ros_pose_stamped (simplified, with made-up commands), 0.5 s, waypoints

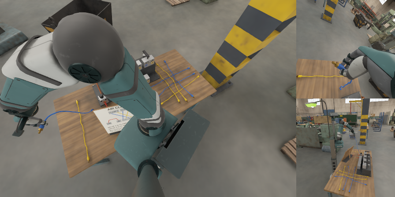R 449 334 1296, -9 2 -100, 84 54 -7, 8, tips 14 34 124, 23 57 125, 4 55 125. Base. Head -51 63. Camera -21 124 1811, 28 -35 -89, -78 -62 0
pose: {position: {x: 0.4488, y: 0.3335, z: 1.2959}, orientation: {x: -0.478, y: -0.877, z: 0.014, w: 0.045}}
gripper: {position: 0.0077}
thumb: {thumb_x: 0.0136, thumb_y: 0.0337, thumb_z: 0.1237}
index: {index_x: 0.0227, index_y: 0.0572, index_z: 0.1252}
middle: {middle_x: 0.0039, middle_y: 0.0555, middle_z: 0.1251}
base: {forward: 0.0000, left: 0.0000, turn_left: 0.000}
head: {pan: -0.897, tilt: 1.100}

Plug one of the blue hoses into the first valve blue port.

pose: {position: {x: 0.4713, y: 0.3453, z: 1.4068}, orientation: {x: -0.480, y: -0.876, z: 0.017, w: 0.048}}
gripper: {position: 0.0000}
thumb: {thumb_x: 0.0175, thumb_y: 0.0558, thumb_z: 0.1151}
index: {index_x: 0.0205, index_y: 0.0423, index_z: 0.1190}
middle: {middle_x: 0.0045, middle_y: 0.0473, middle_z: 0.1209}
base: {forward: 0.0001, left: 0.0000, turn_left: 0.000}
head: {pan: -0.896, tilt: 1.100}
